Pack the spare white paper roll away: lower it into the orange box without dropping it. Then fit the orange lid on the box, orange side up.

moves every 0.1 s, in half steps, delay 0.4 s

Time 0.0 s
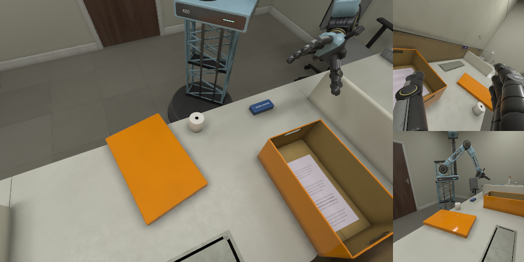C558 R605604376445513418422458546152t500408676i530590678m500590678r470590678e600491459

hold
R488500500501504496500t500503500i500497500m500497500r500497500
R469500499503510491500t500507500i500493500m500493500r500493500
R443502497505520483500t500510500i500490500m500490500r500490500
R418504497508528476500t500511500i500489500m500489500r500489500
R398502498511536468500t500509499i500489499m500489499r500489499
R383502501512542464500t500508499i500489499m500489499r500489499
R377504504510546460500t500506499i500496499m500496499r500496499
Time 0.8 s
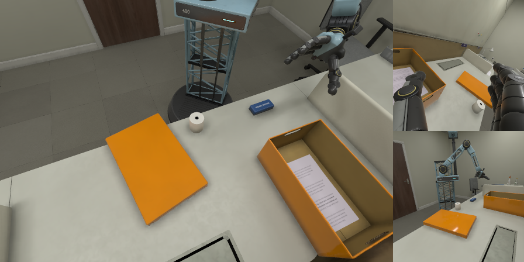C558 R599605376440518422423462551146t500414677i530583679m500583679r470583679e597489458

R380506507510548460500t500506500i500497500m500497500r500497500
R388506512508550460500t500500501i500498500m500498500r500498500
R398504519505550459500t500503502i500493501m500493501r500493501
R408506523502550459500t500499499i500498500m500498500r500498500
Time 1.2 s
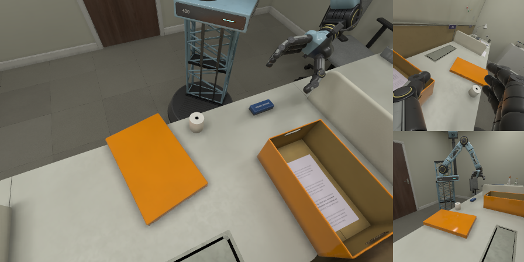C558 R580606377430535438429474566124t500423676i530571678m500571678r470571678e586482454

R417506526500550460500t500503499
R427506526498550462500t500505500i500499500m500499500r500499500
R435506525496550462500t500514501i500494501m500494501r500494501
R443508525494550462500t500502500i500501500m500501500r500501500
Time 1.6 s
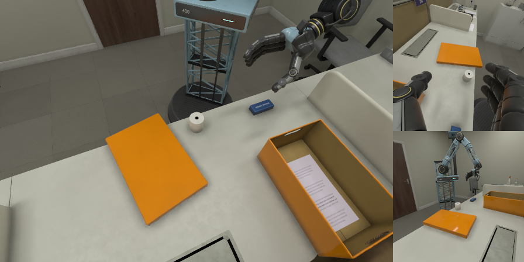C558 R557608382427560467453491588117t500426677i530566678m500566678r470566678e565470451

R449508524492550463500
R455508521490552465500e446476519
R458508517488552465500
R464508514486552466500
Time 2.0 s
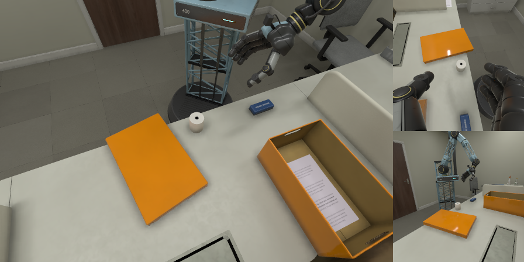C558 R544610388437577487485504599107t500434677i530564679m500564679r470564679e550463453

R465506510485552468500
R465506508485552470500
R468508501483552470500
R467506497481552471500
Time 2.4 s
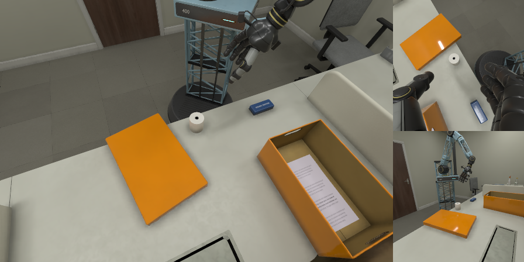C558 R536612392455589499523512597114t500430676i530568678m500568678r470568678e540458457

R465504496479552473500
R465504494480552475500
R462504488480552475500
R457504487478552475500
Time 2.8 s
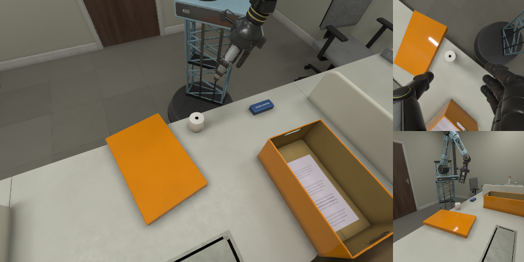C558 R530614393474597500558516580115t500430676i530568678m500568678r470568678e531455461

R453502485476554478500
R451500486476554480500
R450498482476554480500
R451500484477550481500
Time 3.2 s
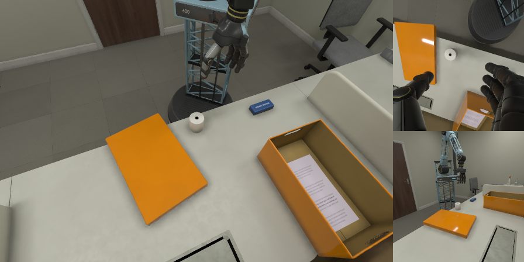C558 R523615390489599492585513551115t500430676i530568678m500568678r470568678e524453465

R453500485479544485500
R462500488482536489500
R472498490487526492500
R483498495491516495500
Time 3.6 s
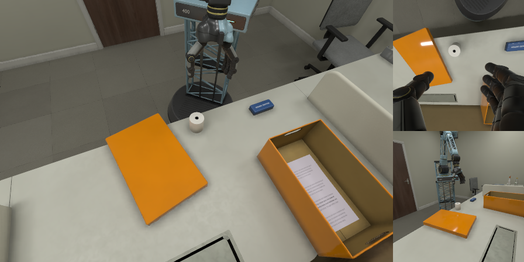C558 R514615387497598480598507518115t500430676i530568678m500568678r470568678e520452467

hold
R498500498
hold
hold
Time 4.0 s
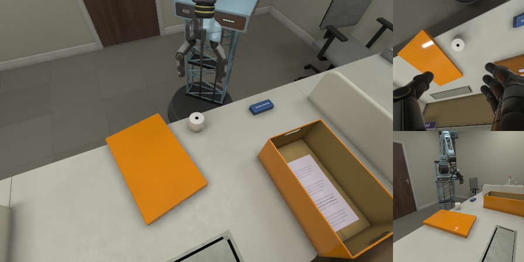C558 R507615385498595469600500493115t500430676i530568678m500568678r470568678e515452469

hold
R502506500e506506499
R500516500e506516499
R500530500e502530500
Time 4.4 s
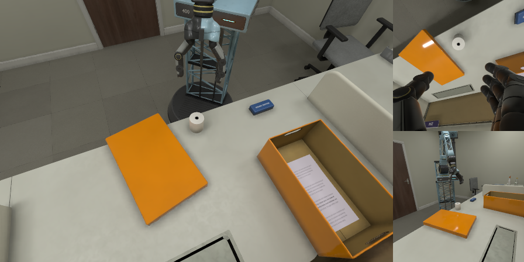C558 R506615385498595469600500493115t500430676i530568678m500568678r470568678e515452469

R500540500e500540500
R500550502e499546496
R500554502e498548490
R500552500e499546492
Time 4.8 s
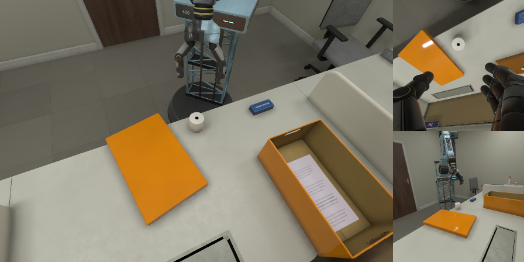C558 R506618385498595469600500493115t500430676i530568678m500568678r470568678e516455469

R500548500e499546494
R500542500e500544500
R498542500e500544500
R498542500e500544502
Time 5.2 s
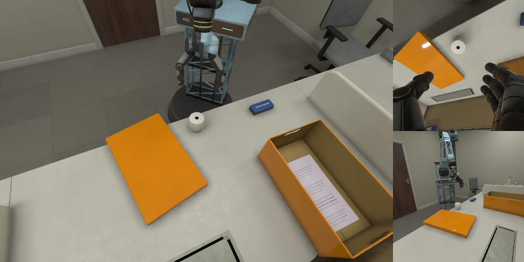C558 R506628385498595469600500493115t500430676i530568678m500568678r470568678e516464467

R500544500e500544500
R500542500e500544502
R500544500e500544500
R500544500e500544500
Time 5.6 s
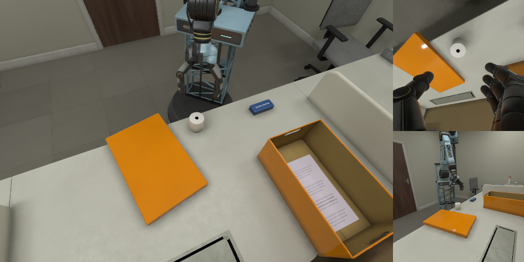C558 R506637385498595469600500493115t500430676i530568678m500568678r470568678e516473467

R500542500e500544502
R500544500e500544500
R500544500e500544500
R500544500e500544500
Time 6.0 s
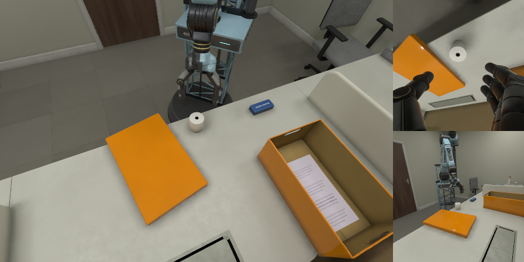C558 R506646385498595469600500493115t500430676i530568678m500568678r470568678e516482467

R500542500e501544504
R500544502e500546502
R500544500e500546502
R500536500e501542508
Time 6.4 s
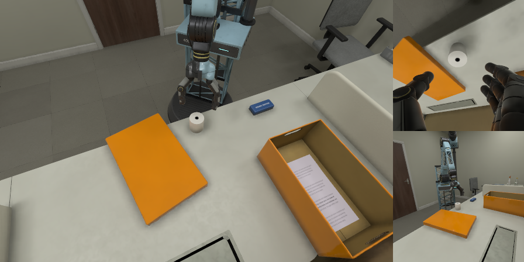C558 R507655385498595469600500493115t500430676i530568678m500568678r470568678e516490467

R498524500e500534514
R500512502e500520510
R500504500
hold
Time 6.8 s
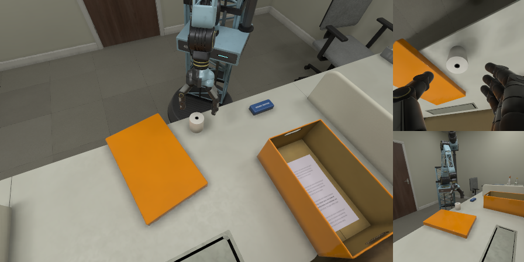C558 R506663385498595469600500493115t500430676i530568678m500568678r470568678e516499468

hold
hold
R498520498502502500500t500502500i500498500m500498500r500498500
R495538495t500505500i500495500m500495500r500495500
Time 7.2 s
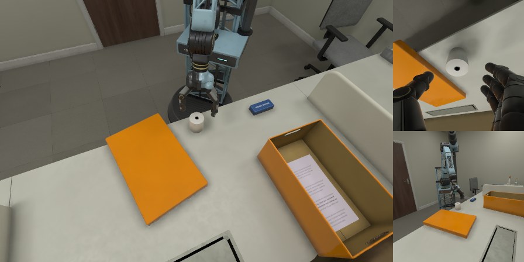C558 R506665385498595469600500493115t500430676i530568678m500568678r470568678e516502469

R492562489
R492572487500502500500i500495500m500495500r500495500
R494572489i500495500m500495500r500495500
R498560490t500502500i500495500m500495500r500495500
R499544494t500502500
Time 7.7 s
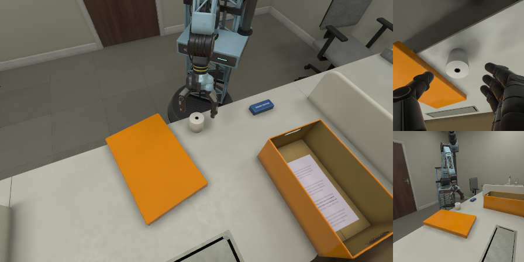C558 R506668385497595470600500492112t500431676i530566678m500566678r470566678e516503465

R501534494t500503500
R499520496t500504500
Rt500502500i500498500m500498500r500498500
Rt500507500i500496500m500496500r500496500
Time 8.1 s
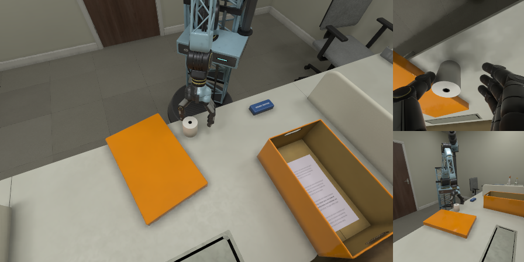C558 R505683382497595470600500491102t500435676i530560678m500560678r470560678e511510447

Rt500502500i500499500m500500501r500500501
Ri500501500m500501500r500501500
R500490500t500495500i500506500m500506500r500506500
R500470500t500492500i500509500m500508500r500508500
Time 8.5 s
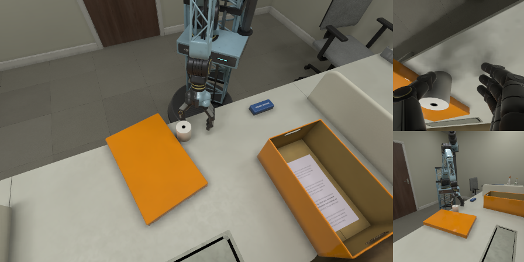C558 R505686381497595470600500491097t500437676i530558678m500558678r470558678e510512444

R500444500t500490500i500510500m500509500r500509500
R500420500
R491406493
R475404484
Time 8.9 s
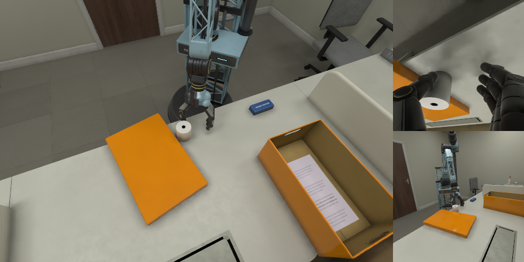C558 R505686381497595470600500491096t500439676i530558678m500559678r470559678e510512444

R455426471e496482553
R436462458e485498505
R436490456
R445502462
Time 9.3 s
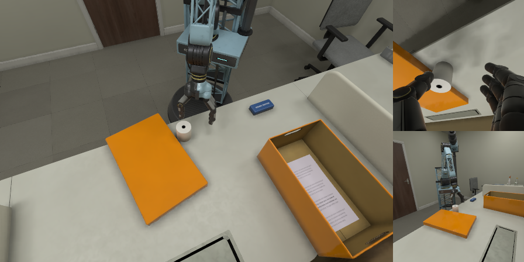C558 R504669381497595469600500491113t500430676i530568678m500567678r470567678e514503464

R468500479
hold
R498500498
R500500500
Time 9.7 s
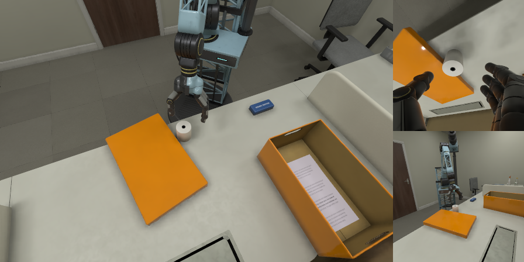C558 R494662374497595470600500491114t500430676i530568678m500567678r470567678e511503464

hold
R500504500t500503500i500498500m500499500r500499500
R502520500498506500500t500506500i500495500m500496500r500496500
R504542499498510500500
